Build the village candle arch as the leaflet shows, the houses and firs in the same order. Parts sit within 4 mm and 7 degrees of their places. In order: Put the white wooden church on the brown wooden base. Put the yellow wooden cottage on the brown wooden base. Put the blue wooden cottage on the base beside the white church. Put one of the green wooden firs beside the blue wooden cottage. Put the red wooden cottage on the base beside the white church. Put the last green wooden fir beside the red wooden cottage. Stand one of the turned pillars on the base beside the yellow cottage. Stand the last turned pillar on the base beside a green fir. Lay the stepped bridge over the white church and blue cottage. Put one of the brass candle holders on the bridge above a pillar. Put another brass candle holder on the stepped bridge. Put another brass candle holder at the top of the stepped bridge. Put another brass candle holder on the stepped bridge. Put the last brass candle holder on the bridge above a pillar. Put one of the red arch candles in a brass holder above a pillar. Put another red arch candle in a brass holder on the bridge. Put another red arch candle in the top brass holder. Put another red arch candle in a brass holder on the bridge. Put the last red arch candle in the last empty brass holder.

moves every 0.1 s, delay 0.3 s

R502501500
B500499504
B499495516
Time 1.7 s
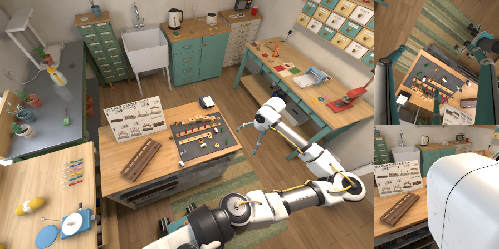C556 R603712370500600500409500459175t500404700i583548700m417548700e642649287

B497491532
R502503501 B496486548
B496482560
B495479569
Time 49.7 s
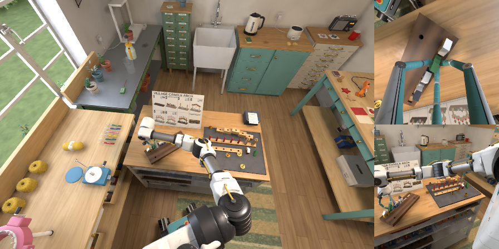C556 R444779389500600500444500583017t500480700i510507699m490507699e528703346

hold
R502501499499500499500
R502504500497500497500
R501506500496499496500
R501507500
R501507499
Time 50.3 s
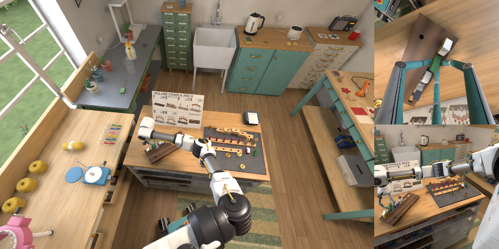C556 R444779389500600500444500583017t500480700i510507699m490507699e528703346

R502507499500500499500
R502508498
R502508498
R502507499
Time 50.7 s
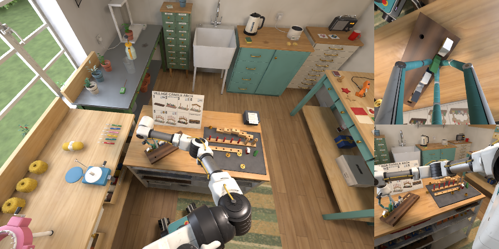C556 R444781390504600497444505582017t500480700i510507699m490507699e524702345

R502505499
hold
hold
hold
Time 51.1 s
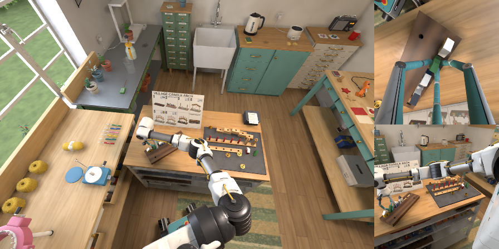C556 R444783390504600497444505582017t500480700i510507699m490507699e523703344

Rt500501500i501500501m499500501
Rt500501500i501500500m499500500
Rt500499500
R502499499t500499500i501500500m499500500
R502493499t500498500i502501500m498501500
R502484498t500498500i503501500m497501500
R502469498t500494500i509504500m491504500
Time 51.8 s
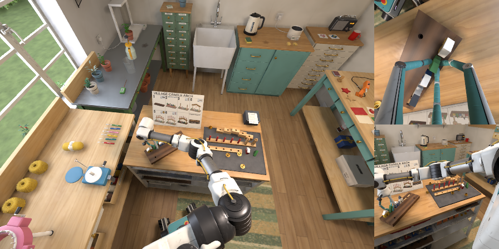C556 R444783390504600497444505582019t500479700i510508699m489508699e523703344

R505457498t500493499i511505500m489505500e499480510
R521453498500497500500t500497499
R541457498500493500500
R560468497499491501500
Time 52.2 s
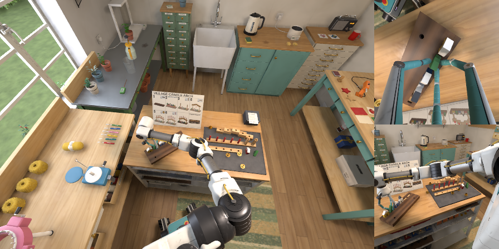C556 R444781390504600497444505582024t500476700i513509699m487508699e524702345

R572478496499489501500
R577486496499489501500
R578491496499489500500
R578493496499489500500
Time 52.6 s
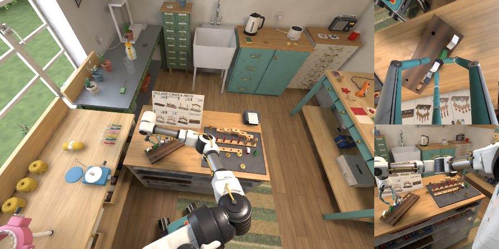C556 R453766389504600498439504579041t500472699i523513699m477513699e536698350

R578496495499490500500e565491493
R579496496500489500500
R579498496500489501500
R579498496500489501500
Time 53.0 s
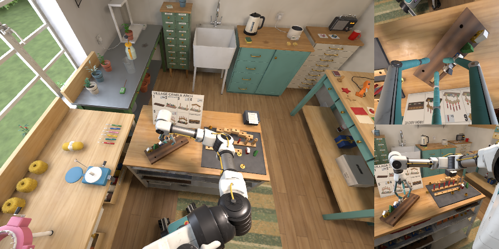C556 R476762388503600498430504572041t500472699i523513699m477513699e560698350

R579500496499490500500
R579499496499490500500
R579500496499489500500
R579501496500489501500
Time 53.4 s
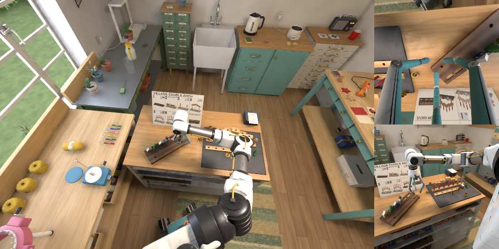C556 R500761388502600499422503563041t500472699i523513699m477513699e583695345

R579501496500489501500
R579502496500489500500
R578502496500489500500
R578502496500489500500
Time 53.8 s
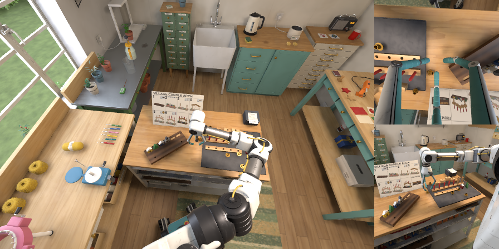C556 R525760387502600498415503553041t500472699i523513699m477513699e602688336

R579503496500490501500
R579503496500490501500
R579504496500490501500
R579505496500489500500
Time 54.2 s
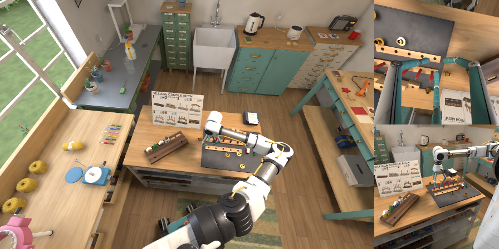C556 R545761386502600499410502544041t500472699i523513699m477513699e618679325

R579506496500489500500
R579507496501489500500
R579508496501489500500
R578511497501489501500
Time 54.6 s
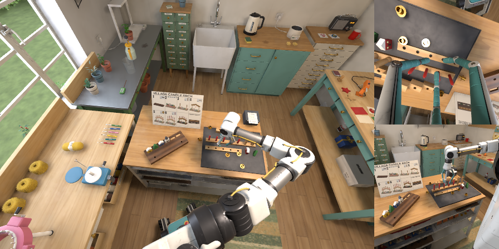C556 R570762385501600499406501534041t500472699i523513699m477513699e629667314

R576513496500489501500
R570517497500490500500
R561520497501491500500
R545522497501493500500
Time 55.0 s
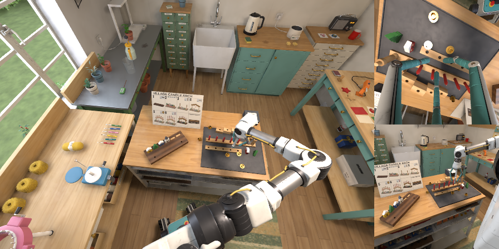C556 R597764384500600500402500521041t500472699i523513699m477513699e633656306

R530522498501495500500
R515516498
R507510499500498499500
hold
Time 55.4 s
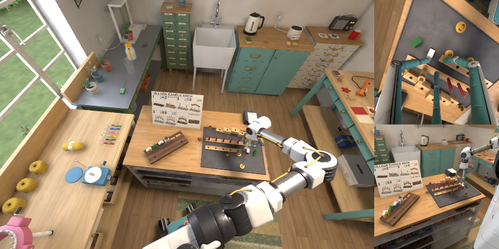C556 R615769384500600500401500511041t500472699i523513699m477513699e634653303

R501501499
R500500499500500500500
hold
hold
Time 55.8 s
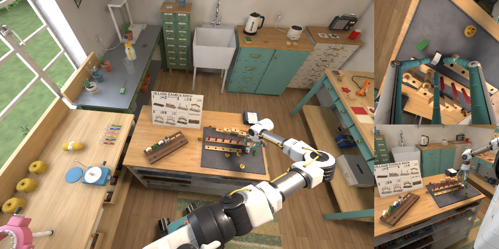C556 R621774384500600500400500508041t500472699i523513699m477513699e634654304

hold
hold
R500501499
R499501499
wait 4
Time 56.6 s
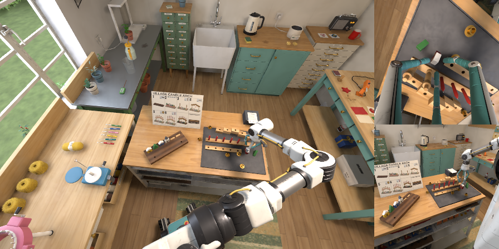C556 R620773384500600500400500508041t500472699i523513699m477513699e634654304

R500507499
R500513499
R500521499
R500525499
R501524499
R501521499
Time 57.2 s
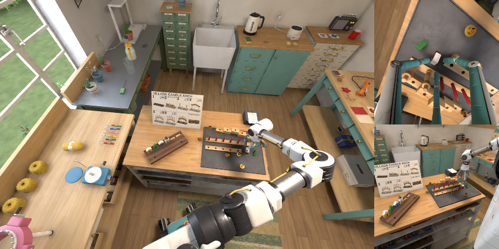C556 R620775384500600500400500508041t500472699i523513699m477513699e634655304

R501514499501500500500
hold
hold
hold
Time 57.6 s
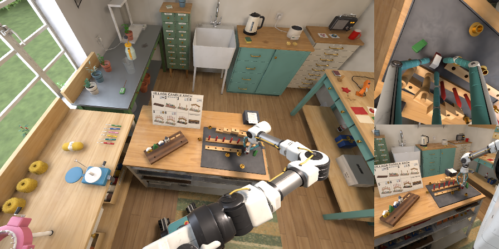C556 R620782384500600500400500508041t500472699i523513699m477513699e633659306

hold
Rt500508500i490494500m510494500
hold
Ri490494500m510494500
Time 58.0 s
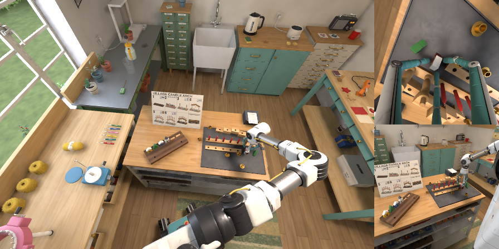C556 R620784384500600500400500508041t500472699i523513699m477513699e633660306

hold
Rt500502500i496498500m504498500
Rt500504500i496497500m504497500
Rt500505500i496496500m505497499
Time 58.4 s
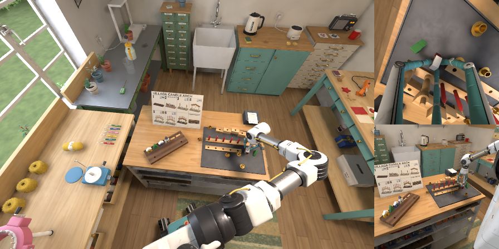C556 R620784384500600500400500508022t500479699i513508699m487508700e633659306

Rt500506500m504496499
Rt500507499i498496499m503496498
Rt500507498m501496498
Rt500507497i500495498m499496498
hold
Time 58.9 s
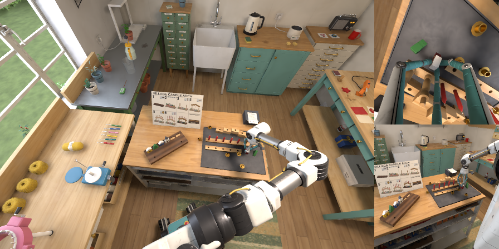C556 R620784384500600500400500508017t500479701i510507700m490507700e633659306

hold
hold
R500493499
R498485499
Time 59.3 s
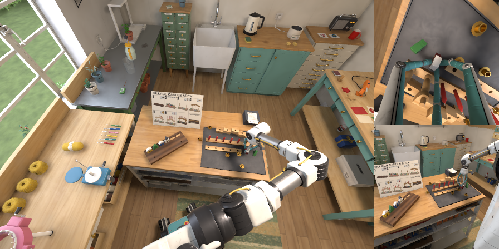C556 R620784384500600500400500508017t500480700i511507699m490507699e633660306

R491473501500503500500
R479467503500505500500
R461468506500509500500
R445472510500511500500
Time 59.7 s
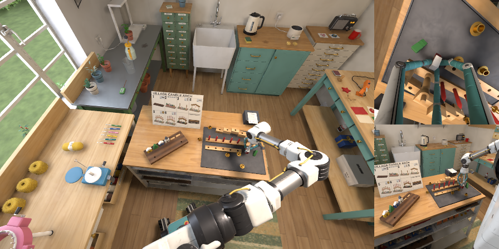C556 R620781384500600500400500508017t500480700i511507699m490507699e633659306

R433479512500512500500
R427485514500512500500
R425489514500513500500
R425492514500513500500e479536532
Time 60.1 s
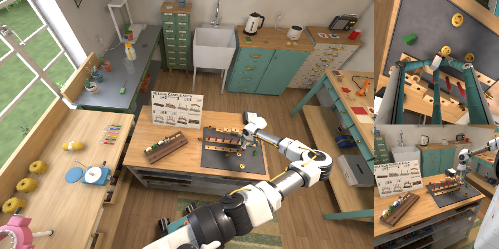C556 R608771386500600500401500517017t500480700i511507699m490507699e633656305

R425494513500513500500
R424495514500513501500
R424496514500513501500
R424497514500513501500
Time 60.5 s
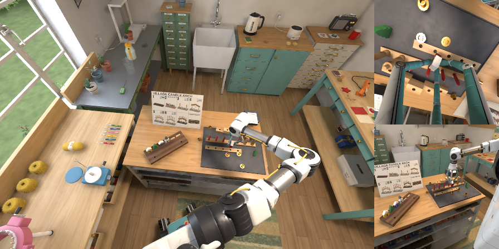C556 R584768391500600500405500531017t500480700i511507699m490507699e630665312

R425498514500513500500
R425499514500513500500
R425500514500513500500
R425500514501513500500
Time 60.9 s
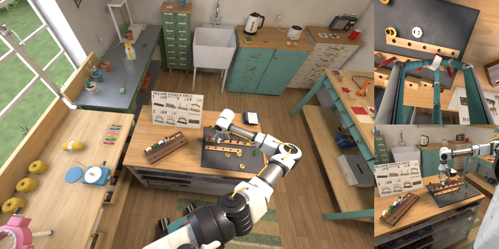C556 R560766395500600500410500544017t500480700i511507699m490507699e621675322

R425500513501513500500
R425501514501513500500
R425502514500513501500
R425503514500513501500
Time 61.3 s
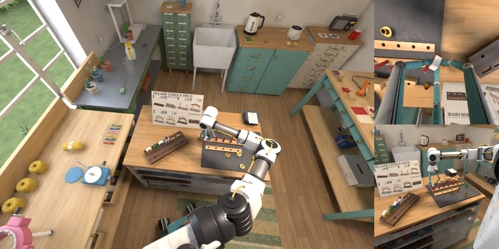C557 R537765400500600500417500556017t500480700i511507699m490507699e607685333

R425504514501513501500e426513528
R426505513501513500500
R426507513501513500500
R428509513501512500500
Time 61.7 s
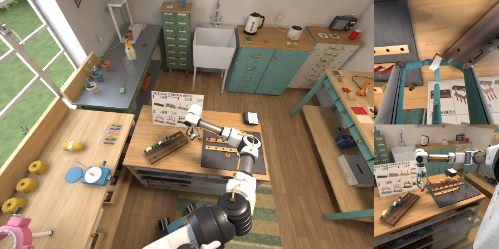C557 R513766404500600499426500567017t500480700i511507699m490507699e588693343

R434513512501511500500
R443517510501510500500
R460520507501508501500
R476520504501506501500
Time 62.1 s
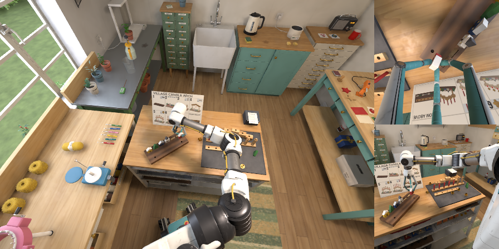C557 R489768409500600500436500577017t500480700i511507699m490507699e566696349

R490516501
hold
R501504499
hold
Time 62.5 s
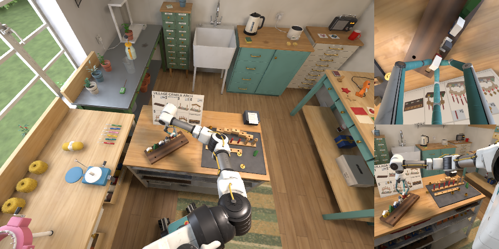C557 R477774412500600500443500582017t500480700i511507699m490507699e550698350

hold
hold
hold
R502500499
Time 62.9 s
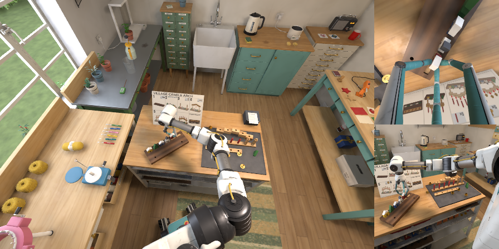C556 R476776412500600500444500583017t500480700i511507699m490507699e549699350

R503500498
hold
R503500498499500500500
R502500499
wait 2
